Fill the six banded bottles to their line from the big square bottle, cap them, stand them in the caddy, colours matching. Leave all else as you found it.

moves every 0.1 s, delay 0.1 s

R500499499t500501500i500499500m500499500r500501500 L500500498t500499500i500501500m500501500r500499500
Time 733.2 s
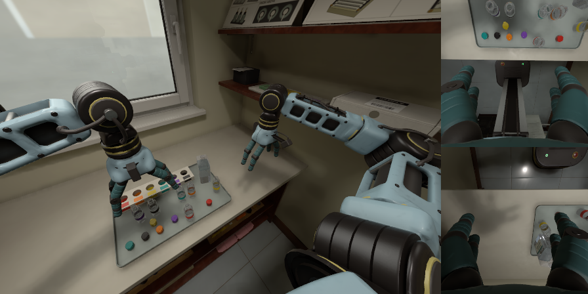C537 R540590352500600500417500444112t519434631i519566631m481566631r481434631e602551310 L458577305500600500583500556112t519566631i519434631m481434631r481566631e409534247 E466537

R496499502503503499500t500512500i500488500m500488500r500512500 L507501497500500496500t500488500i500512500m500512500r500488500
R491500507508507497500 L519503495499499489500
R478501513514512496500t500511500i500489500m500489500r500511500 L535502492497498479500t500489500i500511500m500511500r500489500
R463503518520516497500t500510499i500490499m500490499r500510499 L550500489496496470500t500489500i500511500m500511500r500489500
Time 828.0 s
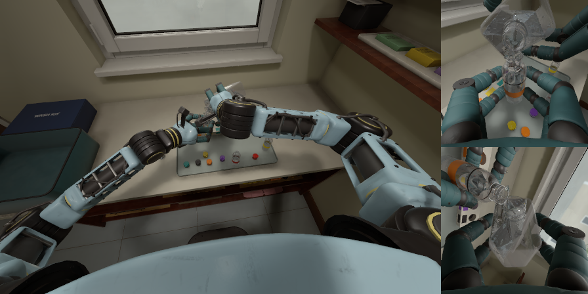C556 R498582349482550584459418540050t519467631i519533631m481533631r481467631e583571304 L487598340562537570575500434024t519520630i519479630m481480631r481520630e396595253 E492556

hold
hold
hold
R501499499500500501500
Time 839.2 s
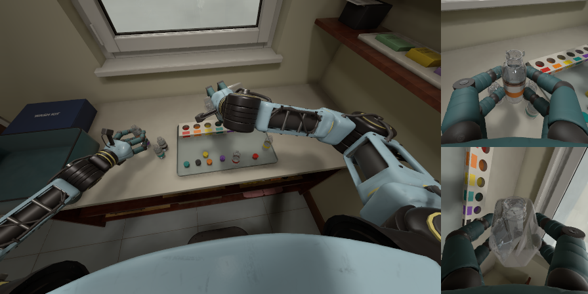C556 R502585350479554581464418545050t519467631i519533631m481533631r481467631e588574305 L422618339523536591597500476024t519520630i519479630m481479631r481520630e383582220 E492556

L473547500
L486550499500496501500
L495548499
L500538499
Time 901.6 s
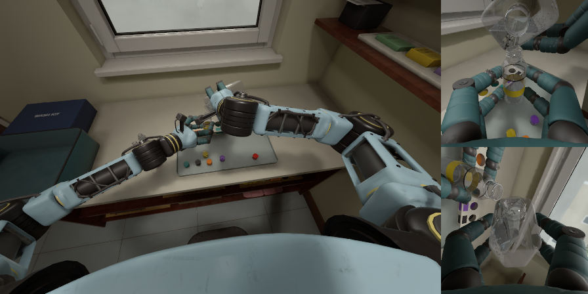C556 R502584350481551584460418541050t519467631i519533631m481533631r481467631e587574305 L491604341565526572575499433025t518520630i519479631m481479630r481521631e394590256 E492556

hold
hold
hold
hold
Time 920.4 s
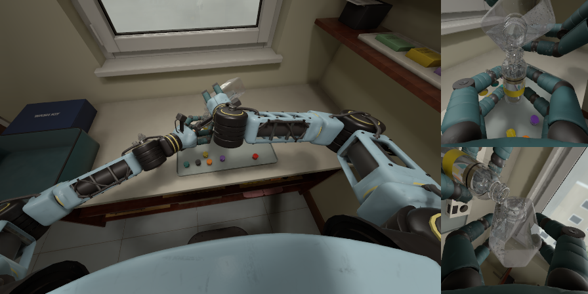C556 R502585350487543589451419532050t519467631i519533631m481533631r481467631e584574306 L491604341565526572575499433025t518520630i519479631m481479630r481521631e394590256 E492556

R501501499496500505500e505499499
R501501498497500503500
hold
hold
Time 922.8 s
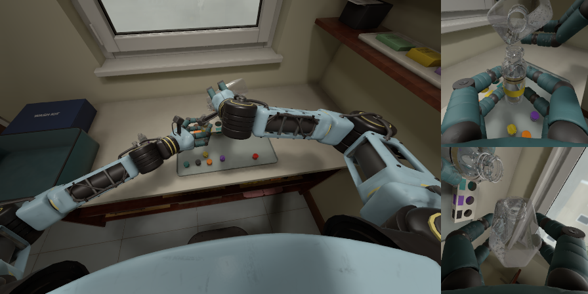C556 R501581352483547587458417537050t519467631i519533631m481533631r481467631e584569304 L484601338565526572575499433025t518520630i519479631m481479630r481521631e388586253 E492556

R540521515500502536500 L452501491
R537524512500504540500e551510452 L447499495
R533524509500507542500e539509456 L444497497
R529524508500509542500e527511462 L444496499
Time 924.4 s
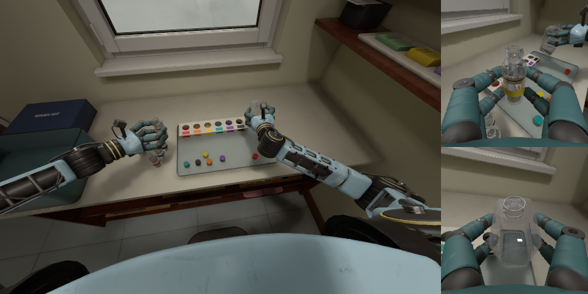C556 R545615369504531595599485500050t519467631i519533631m481533631r481467631e606597272 L450604336565526572575499433025t518520630i519479631m481479630r481521631e377563235 E492556

R520534506489516514500e472529486
R511530502494509507500e477522486 L500499498
R504520500e485514490
hold
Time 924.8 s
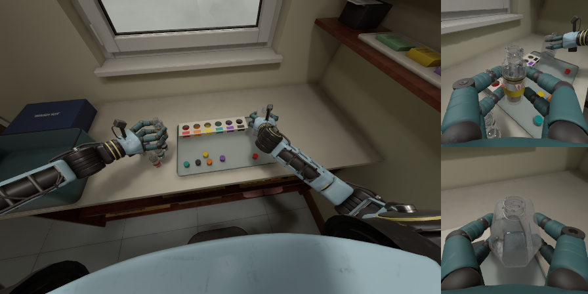C556 R552625371515543589599499484050t519467631i519533631m481533631r481467631e597607268 L450604336565526572575499433025t518520630i519479631m481479630r481521631e377563235 E492556

hold
hold
hold
hold
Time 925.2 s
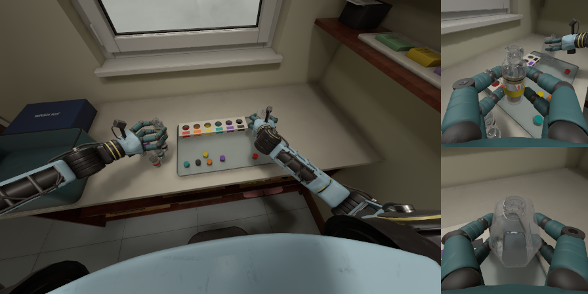C556 R552628371516544588598500483050t519467631i519533631m481533631r481467631e595609266 L450604336565526572575499433025t518520630i519479631m481479630r481521631e377563235 E492556

hold
hold
hold
R501500499
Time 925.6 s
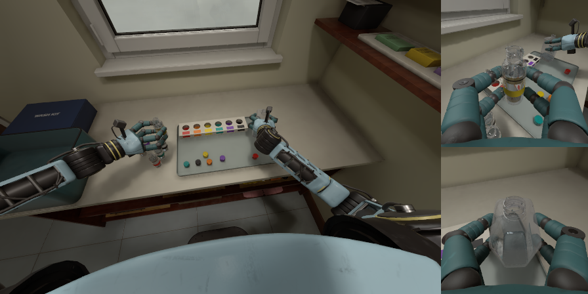C556 R552628371516544588598499483050t519467631i519533631m481533631r481467631e595609266 L450604336565526572575499433025t518520630i519479631m481479630r481521631e377563235 E492556

R501502499e495504496
R501503499e493507494
R500504499e492507493
Re494505495
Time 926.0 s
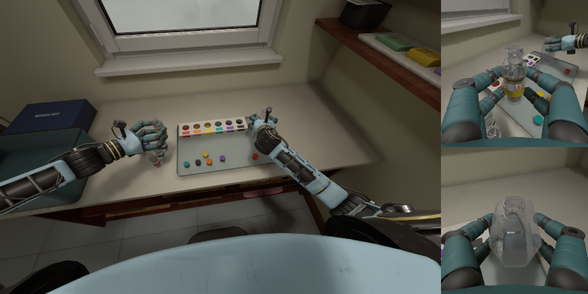C556 R552628371516544588598500483050t519467631i519533631m481533631r481467631e594610265 L450604336565526572575499433025t518520630i519479631m481479630r481521631e377563235 E492556

hold
R501499499
hold
hold
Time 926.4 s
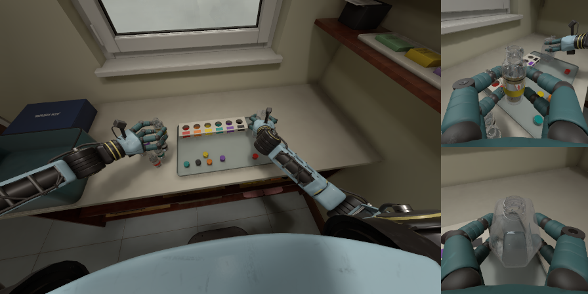C556 R552629371516544588598499483050t519467631i519533631m481533631r481467631e593611264 L450605336565526572575499433025t518520630i519479631m481479630r481521631e377563235 E492556

hold
hold
R500499499
Rt500511498i500484497m500484497r500516497
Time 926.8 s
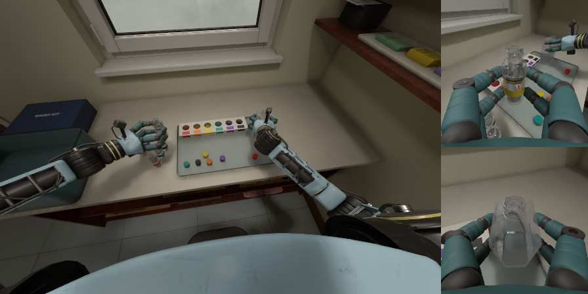C556 R552629371516544588598499483050t519467631i519533631m481533631r481467631e593611264 L450605336565526572575499433025t518520630i519479631m481479630r481521631e377563235 E492556

Rt500501500i500498500m500498500r500501500
R500498499t500498500i500502500m500502500r500498500
Rt500496500i500504500m500504500r500496500
R501498499t500491500i500509500m500509500r500491500
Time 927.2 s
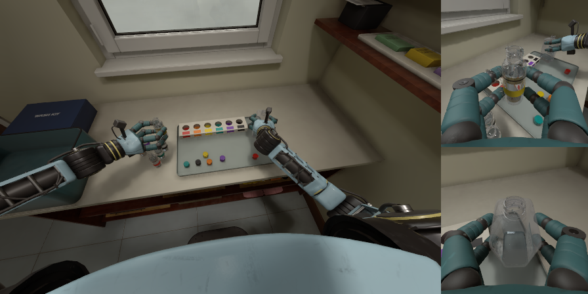C556 R552629371516544588598499483053t519466631i519535631m481535631r481466631e593611264 L450605336565526572575499433025t518520630i519479631m481479630r481521631e377563235 E492556

R501498499t500487500i500512500m500512500r500488500
R501498499t500491500i500509500m500509500r500491500
R501498499t500496500
R500493498m500501500e504497504
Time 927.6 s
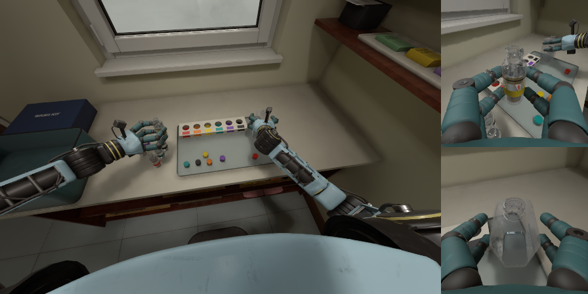C556 R552628371516544588598499483076t519454631i519545631m481546631r481455631e593611264 L450605336565526572575499433025t518520630i519479631m481479630r481521631e377563235 E492556

R500484497e505496505
R500470496
R500454495
R500444495e503492515
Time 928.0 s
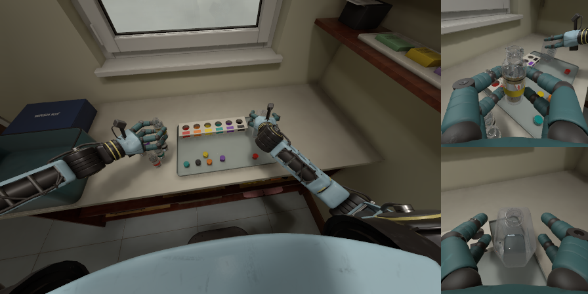C556 R552621370516544588598499483076t519454631i519546631m481546631r481454631e594610265 L450604336565526572575499433025t518520630i519479631m481479630r481521631e377563235 E492556

R500444495e502491517
R501453496e501492517
R501464497
R501475498
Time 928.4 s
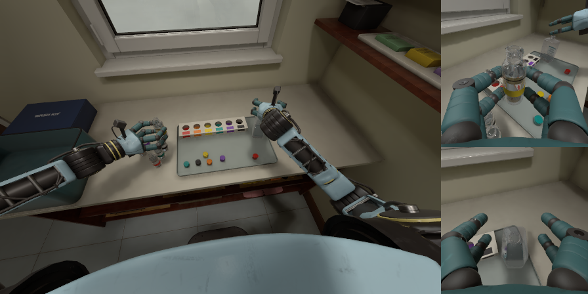C556 R552605369516544588599500483076t519454631i519546631m481546631r481454631e595607270 L450604336565526572575499433025t518520630i519479631m481479630r481521631e377563235 E492556

R501486499
R500494499
hold
hold
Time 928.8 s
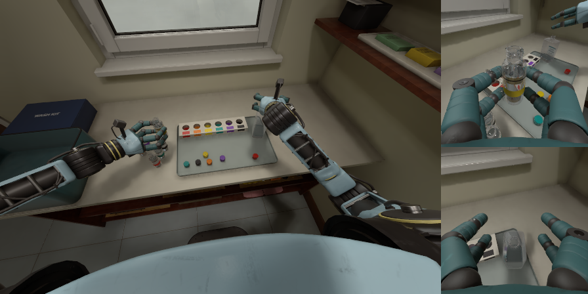C556 R552599369516544588598499483076t519454631i519546631m481546631r481454631e595606273 L450604336565526572575499433025t518520630i519479631m481479630r481521631e377563235 E492556

hold
B502503500
B509512500
B519524499
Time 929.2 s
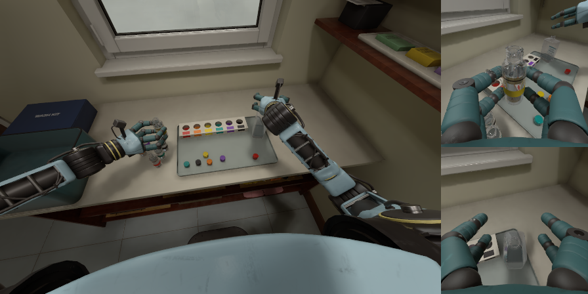C556 R551599369516544588598500483076t519454631i519546631m481546631r481454631e594606273 L449604336565526572575499433025t518520630i519479631m481479630r481521631e376563235 E492556

B527534498
B530539498
B528538499
B523530499
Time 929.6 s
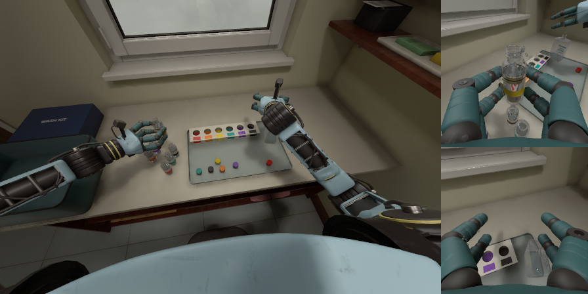C556 R540592370513544589599499486076t519454631i519546631m481546631r481454631e589599274 L440597334562526574577499436025t518520630i519479631m481479630r481521631e373555229 E492556

B513517499
hold
hold
hold
